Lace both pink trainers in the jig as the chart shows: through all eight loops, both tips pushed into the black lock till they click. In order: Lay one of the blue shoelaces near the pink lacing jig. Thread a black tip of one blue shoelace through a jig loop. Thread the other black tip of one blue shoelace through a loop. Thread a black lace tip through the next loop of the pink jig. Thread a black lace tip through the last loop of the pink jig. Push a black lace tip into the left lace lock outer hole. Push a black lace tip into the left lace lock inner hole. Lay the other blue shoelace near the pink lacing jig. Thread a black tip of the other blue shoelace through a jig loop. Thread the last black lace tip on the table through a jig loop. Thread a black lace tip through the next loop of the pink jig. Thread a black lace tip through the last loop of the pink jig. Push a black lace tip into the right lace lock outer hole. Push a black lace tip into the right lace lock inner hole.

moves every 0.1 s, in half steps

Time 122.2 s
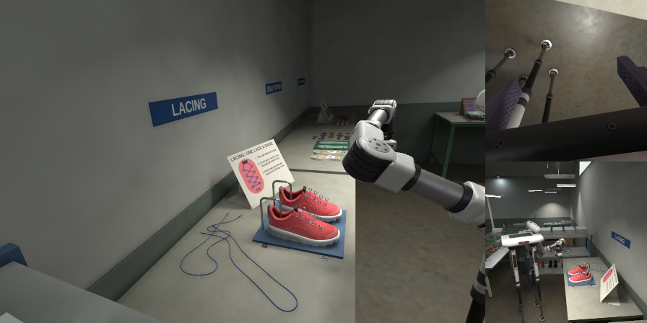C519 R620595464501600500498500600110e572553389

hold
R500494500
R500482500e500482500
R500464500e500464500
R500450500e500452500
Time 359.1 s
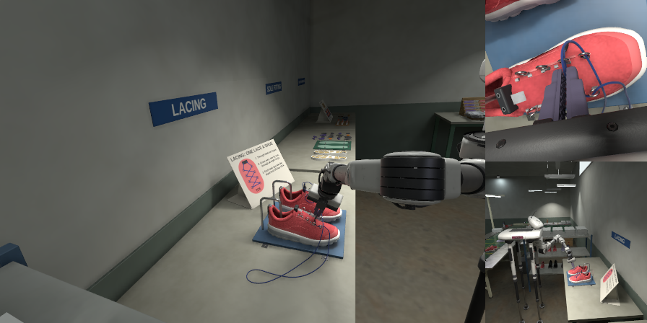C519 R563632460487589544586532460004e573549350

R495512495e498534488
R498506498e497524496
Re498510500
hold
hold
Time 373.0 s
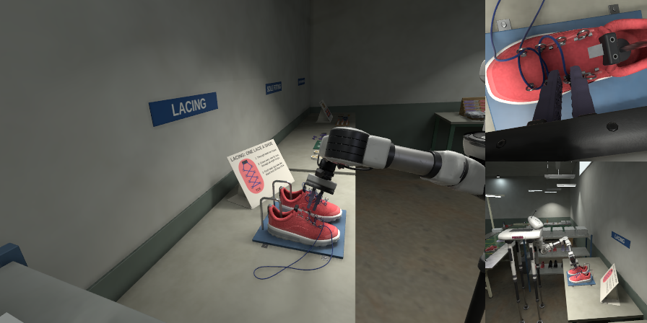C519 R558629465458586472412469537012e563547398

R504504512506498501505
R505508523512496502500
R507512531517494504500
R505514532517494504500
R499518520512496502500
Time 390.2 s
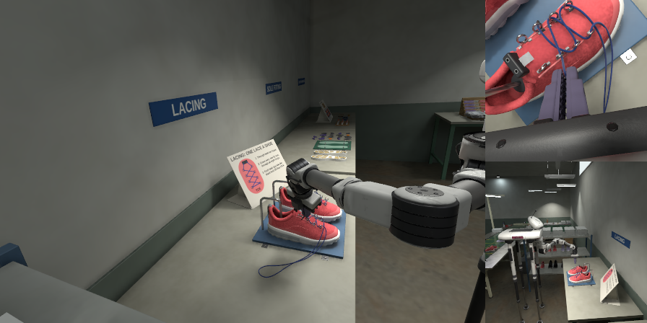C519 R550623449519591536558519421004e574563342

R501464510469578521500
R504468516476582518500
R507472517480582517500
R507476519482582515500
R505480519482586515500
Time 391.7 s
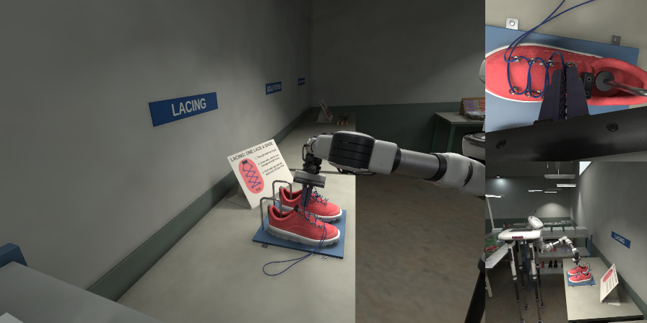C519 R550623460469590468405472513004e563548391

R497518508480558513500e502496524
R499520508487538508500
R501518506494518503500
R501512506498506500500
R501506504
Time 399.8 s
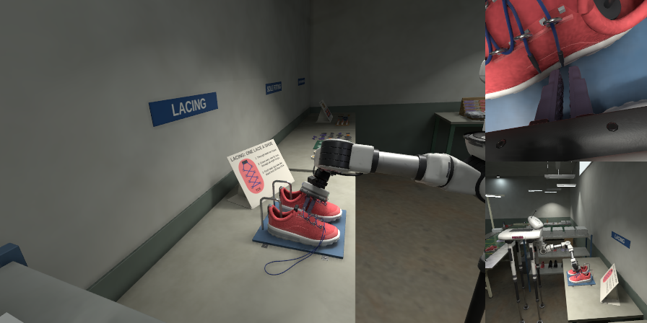C519 R555643479451581467419472552014e564559417

R502498500
R508488501
R514476500496498501500
R517468489490498503500
R517468477485500506500
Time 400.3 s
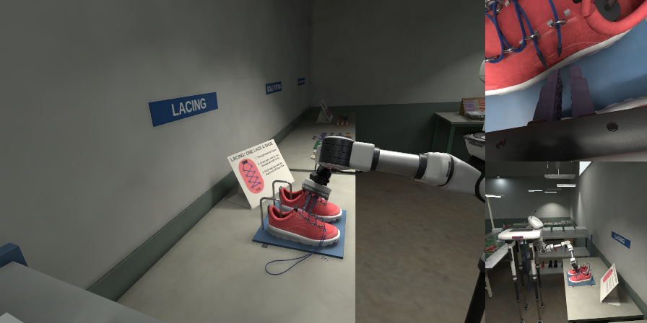C519 R557639478451580465419473552012e565557418

R515468465481500507500
R515470461481500507500e509470507
R506484469487500506500e509470505
R499500480e509476509
hold
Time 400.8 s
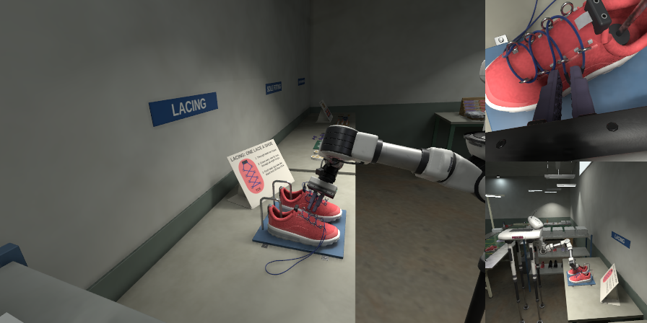C519 R560634471447572456421475556012e567550420

R498502498
R498500500500500500500
hold
R500502500498498500500
R498508498494494503500
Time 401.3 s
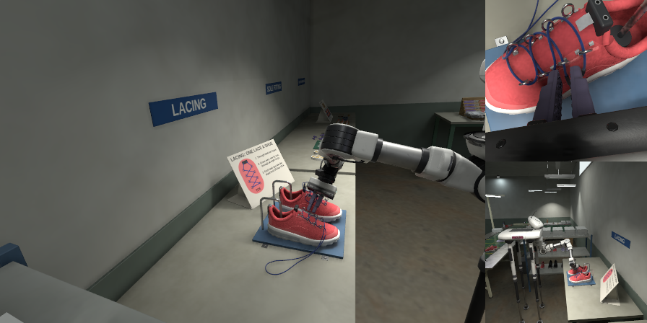C519 R559635470447571454420476555012e567550420

R493514495491488505500
R491516493493490505500
R493512493
R495506497
R498502498
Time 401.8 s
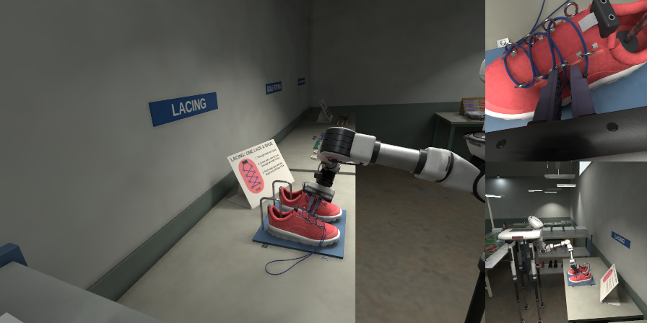C519 R558638469448568449418476552012e567553423

hold
R500500500500500500488
hold
hold
hold
hold
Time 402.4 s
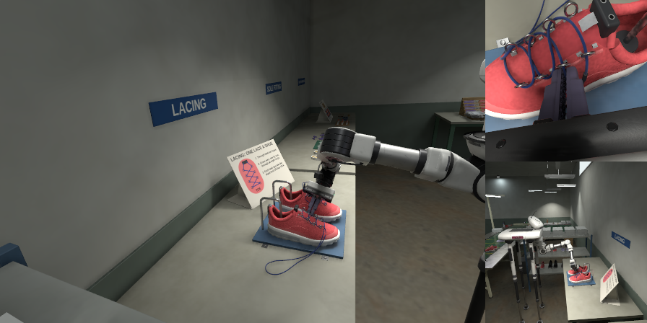C519 R558638469448568449418476552004e567553423

hold
hold
hold
R503494504502498500500
R505486507504494499500
R508474511515480494500
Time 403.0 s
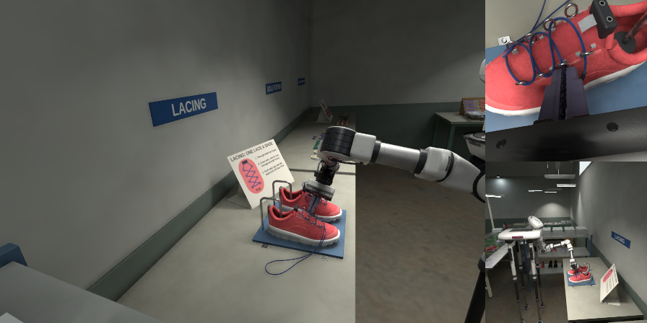C519 R559636470450569449416475548004e568552423

R510464513529462488500
R510456515540444482500
R509454517545434479500
R505454509548424483500
R500456502545416487500
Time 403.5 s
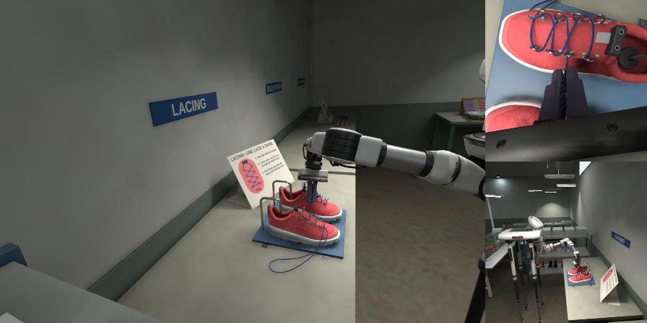C519 R561624473488592463403481486004e564550409

R495462493537412492500
R492468485530412496500
R491470483526412498500
R489472483524412498500
R489482483524412496500
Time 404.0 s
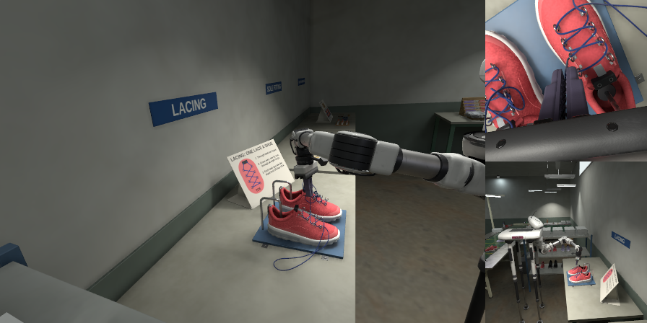C519 R558616470511599489444497417004e563547389

R488494486521412495500
R488506490519412493500
R487514492517412491500
R489518492517412491500
R487518492519412493500
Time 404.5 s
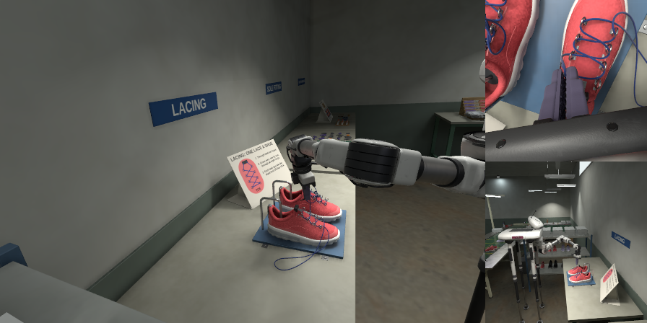C519 R555618467515597517521514403004e565548371

R487518494523410495500
R489518494526408496500e526488431
R489516494526410498500e529480439
R491514493526418500500e523498448
R493516493520438501500e515508461
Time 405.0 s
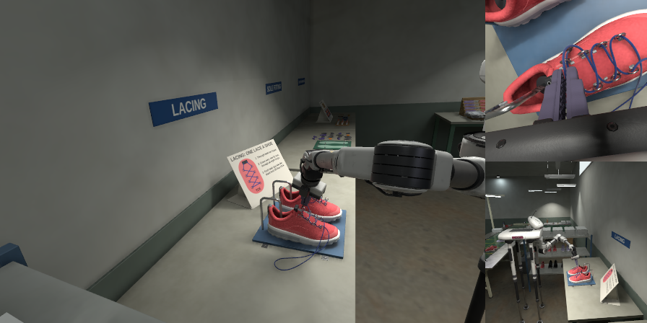C519 R552622465493590543581531450004e571545355

R495518495514460500500e507506479
R495516497506480499500e503500493
R495512497e500502498
Re500502500
R498502498500500500500
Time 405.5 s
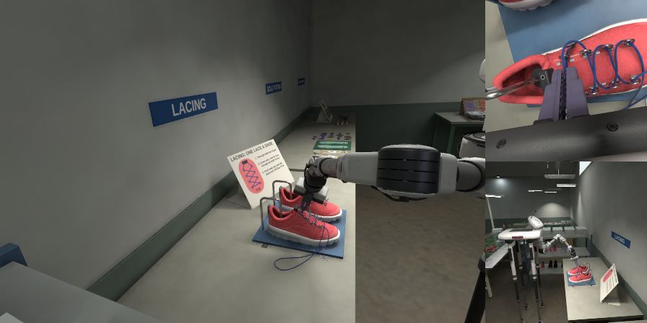C519 R551625464487588546587532462004e572546352

hold
R500500500
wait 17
R497504496
R495506493
R492510489
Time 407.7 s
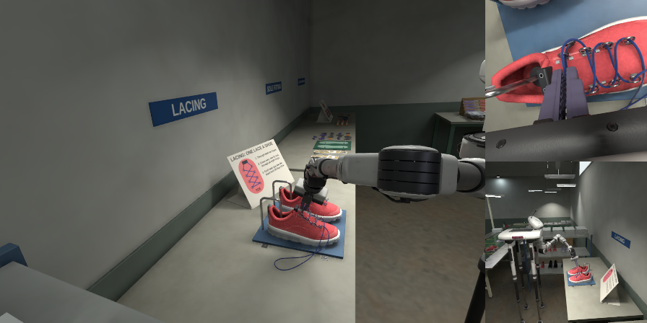C519 R551626464487588546587532463004e572547352

R492510487
R490510487
R490508489
R495506495
hold
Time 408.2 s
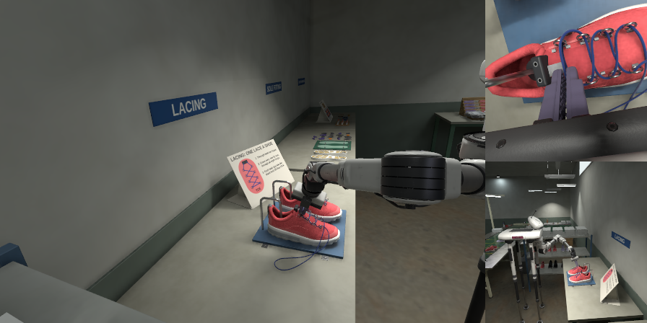C519 R549628461487588546587532463004e573549350

R500500500
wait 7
R500500500500500500510
R500500500500500500508
hold
hold
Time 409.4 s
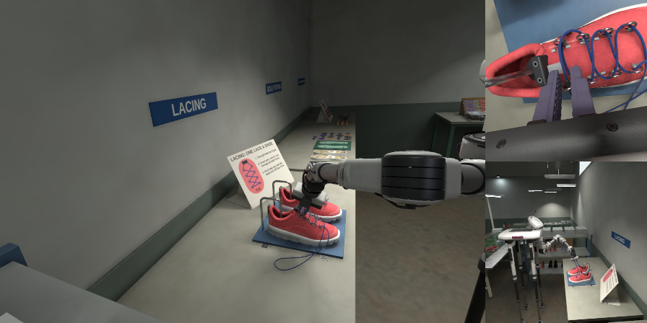C519 R549628461487588546587532463014e573549350

hold
hold
R500498498
R501490496
R503484493
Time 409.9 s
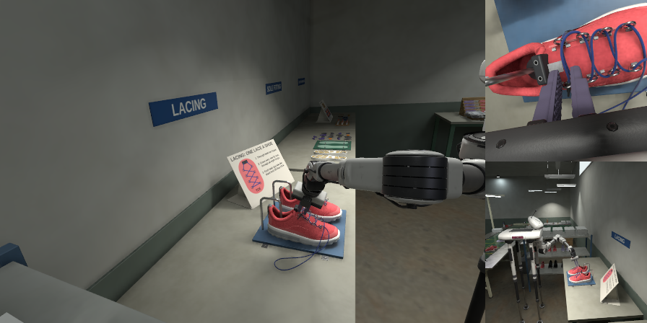C519 R549627460487588546587532463012e573548349

R503484493
R503488493
hold
hold
hold
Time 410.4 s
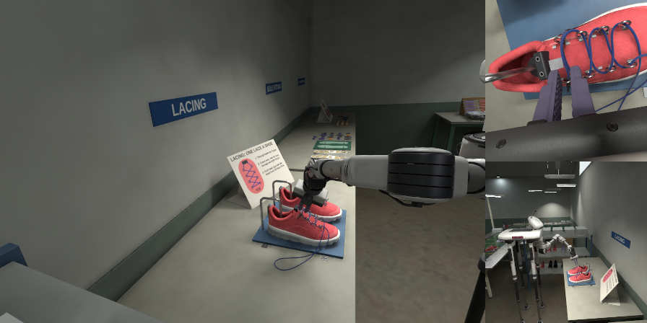C519 R549625459487588546587532463012e575547348

R493504491503500506505
R487508482506500511500
R484512474506500515500
R484514474504500516500e513524466
R486520488504500512500e502546473
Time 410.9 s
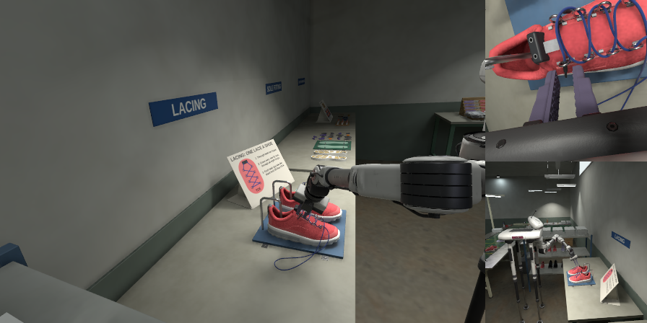C519 R546628454478584549583543464017e577549342

R488524504e491542495
R492522511500500502500e487526510
R496516511
hold
hold
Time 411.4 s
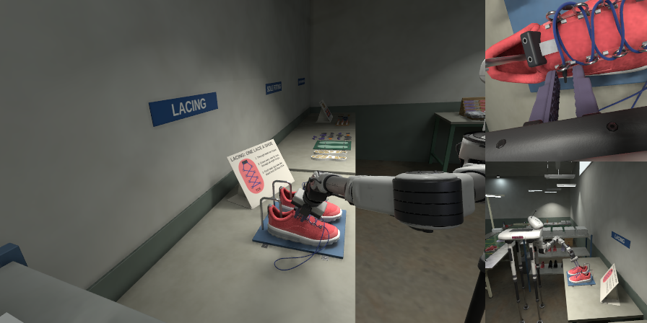C519 R544632456477584550582544464017e575556342

R500500500
R500500500500500500483
hold
hold
hold
hold
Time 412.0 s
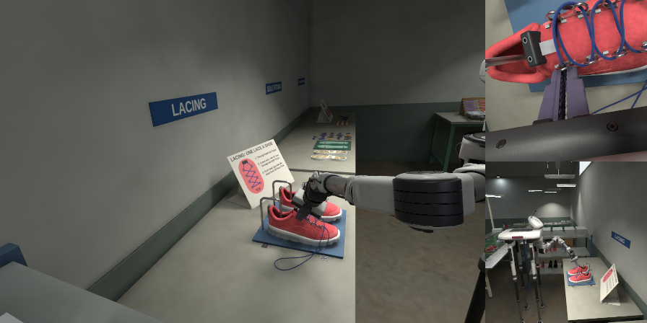C519 R544632456477584550582544464004e575556342

hold
hold
hold
R497508494505498493500
R494516487512494486500
R493524481519490479500
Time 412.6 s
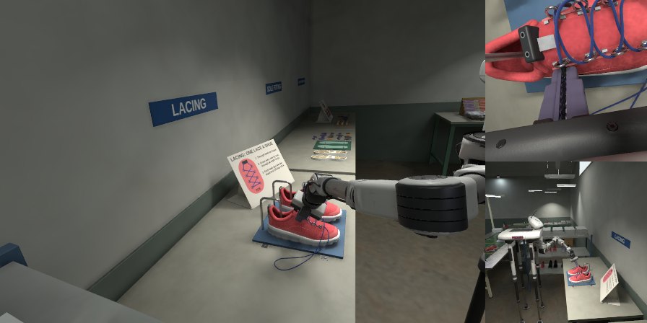C519 R544633455480583552585542467004e576558340

R495526482522490472500
R497526482524488470500
R498522484522490472510
R499514490514494484507
hold
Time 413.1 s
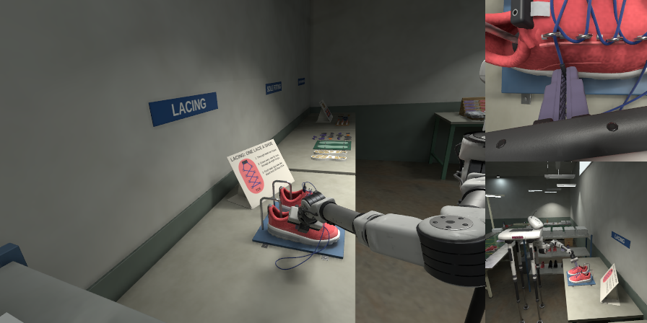C519 R543639451492575566595526482004e582573331

hold
R500498502500500500500
R503492504502500498500
R507482509504500497500
R510474513506500497500
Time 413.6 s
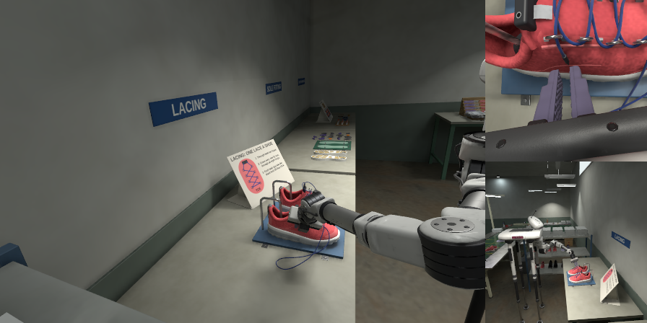C519 R544637452493574567595525482011e582573331

R510470515506500497500
R510472515506500497500
R510476513506500499500
R505484509
R503494504502500500500
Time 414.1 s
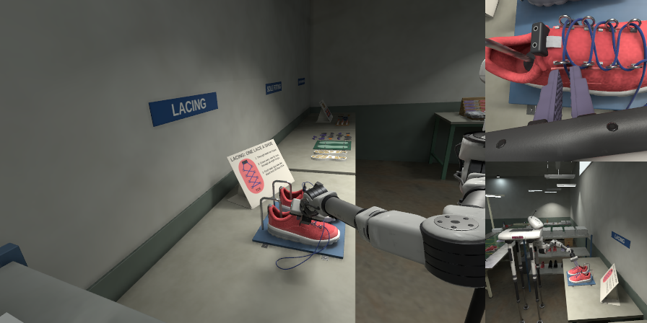C519 R546631455494571570595525484011e582572331

hold
hold
R499508494516508487500
R497516492529516478500
R495518497526512482500
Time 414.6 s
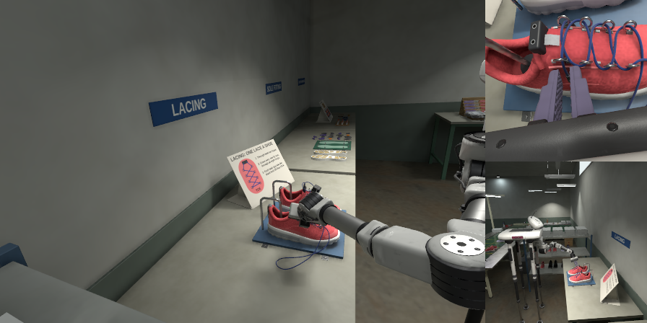C519 R546632454503563577596519481011e585584329

R501512506511506492489
R503506508
hold
hold
hold
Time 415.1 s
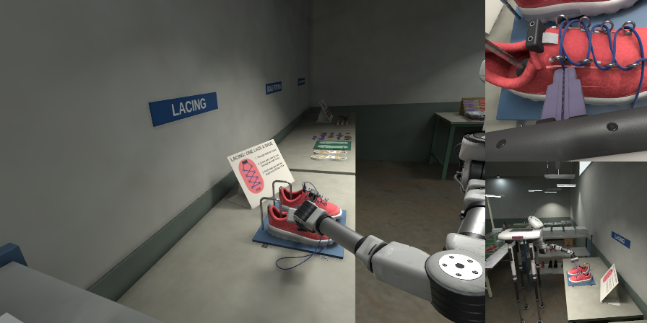C519 R546634455507559580596517479001e586590329

hold
R500500500502500500500
hold
R500500500500500500500
R500498498
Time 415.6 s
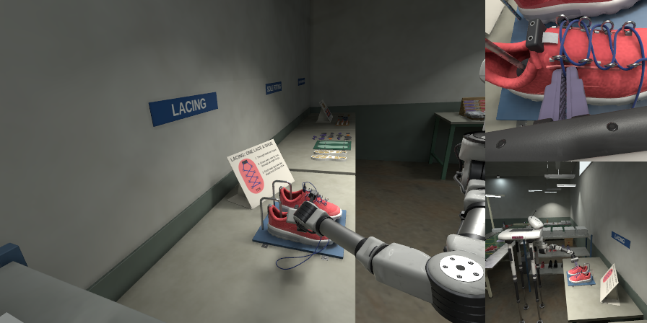C519 R546634455507559581596517479004e586591329

R497496492
R494490487496500501500
R495484479486500504500
R500478472471500508500
R503474467455502513500
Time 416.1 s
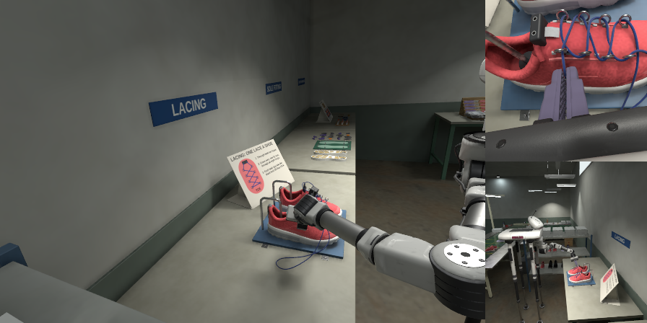C519 R545631451505567574596517477004e585581328

R507470469443502514500e471352535
R509468468438502517500e474346556
R511466464434502518500
R514462459440502517500e493378564
R517458453453502513500e502436530
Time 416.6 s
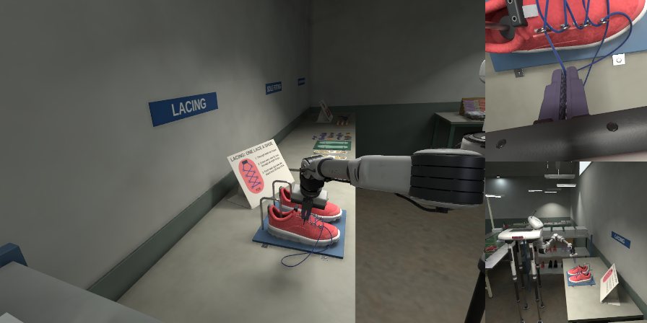C519 R548623442494595529593516467004e580543342

R525454440e522500470
R532448429498500500500e551520424
R537446422510498499500e577516406
R539442419516500498500
R539442419518500495500
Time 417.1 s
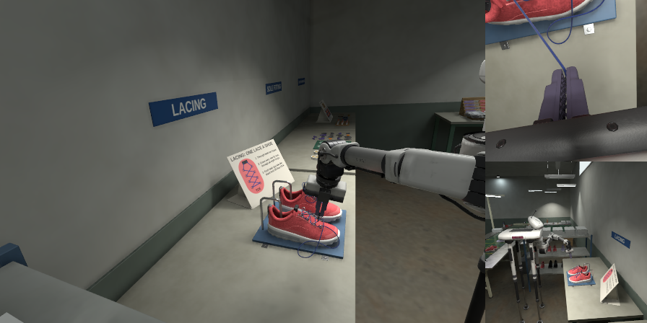C519 R556609424491596526592517466004e595545325

R539444419518500495500
R537444420516500496500
R537444422516500496500
R534448428514500496500e597520455
R529454437512500496500
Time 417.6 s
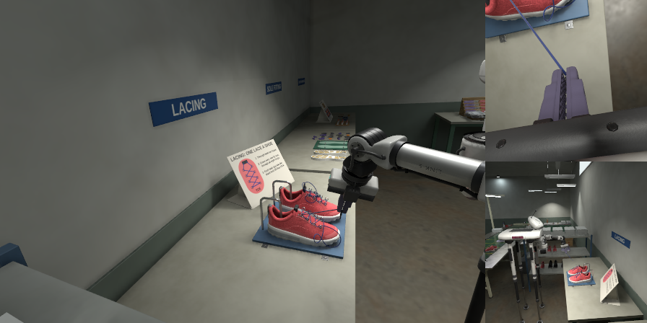C519 R566595404494592540593520469004e622551307

R523462448
R518470455
R513478464
R508482475
R504490485
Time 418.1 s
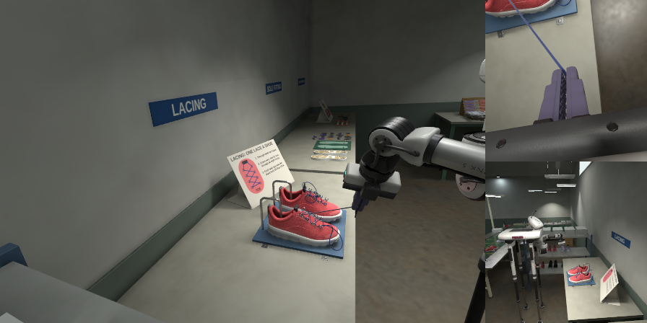C519 R570587393495590542593520470004e634553304

hold
hold
hold
hold
hold
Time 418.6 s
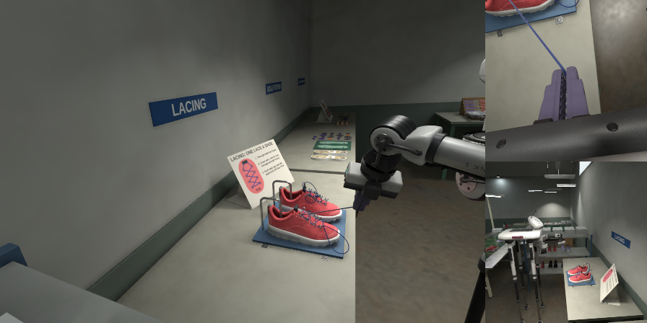C519 R570587393495591542593520470004e635553304

hold
hold
hold
hold
hold
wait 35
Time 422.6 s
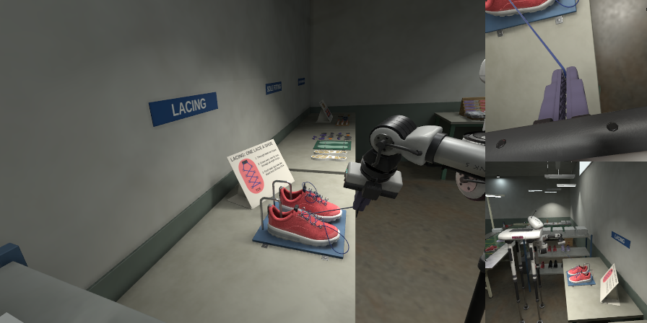C519 R570587393495591542593520470004e635553304

hold
hold
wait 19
R493506519506498497500
R482514545511496492500
R470524571517496489500
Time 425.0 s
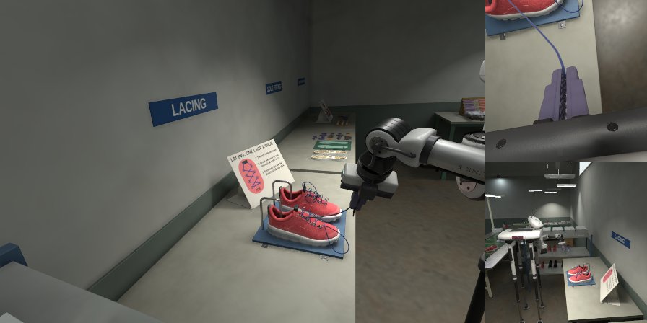C519 R569588397496589546594518472004e631554304

R463530588520496487500
R460532597522494485500
R458532599524492484500
R458532599524492484500
R458534599524494486500e417550539
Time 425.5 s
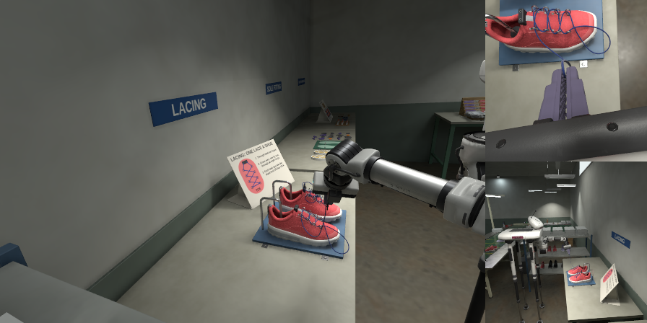C519 R558596421506578562597509479004e608560312

R457534603524494486500e416554547
R455536606524492484500e420560550
R458536601520494487500e427552553
R465534592517496489500
R472532581509496495500
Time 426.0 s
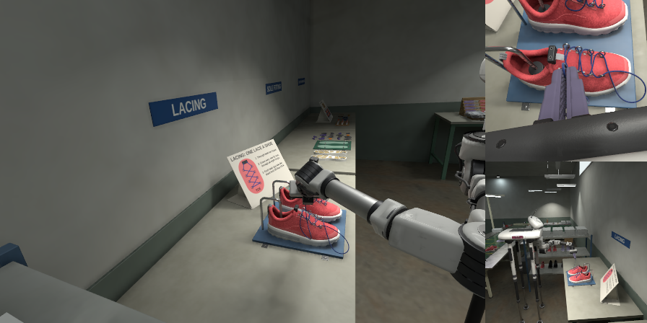C519 R548605447512564576599500484004e587573325

R476528572
R481528563
R486526553
R491522536
R497514519
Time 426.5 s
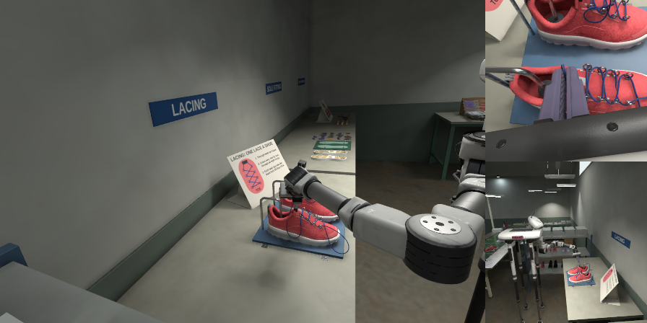C519 R543612462512563577599500485004e577575336

R499506506
hold
R500500500
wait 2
R500512502502500500500
R499524506
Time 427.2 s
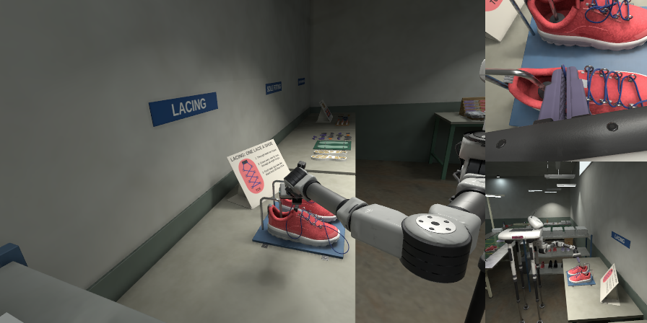C519 R543614463511563577599500486004e577576337

R499524508502500500500
R501516506
R503510506
R503508506
R503508504
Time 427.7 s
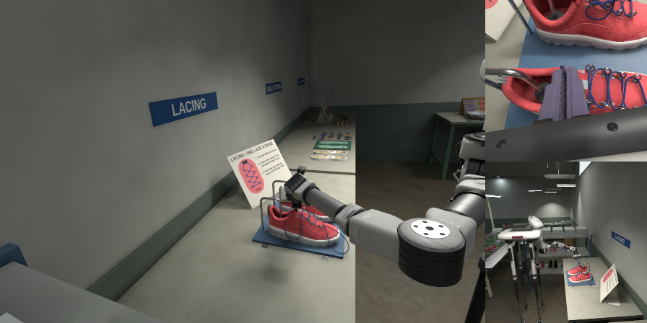C519 R543618465511562578599500486004e577578338

R500510502
hold
R500508500
hold
hold
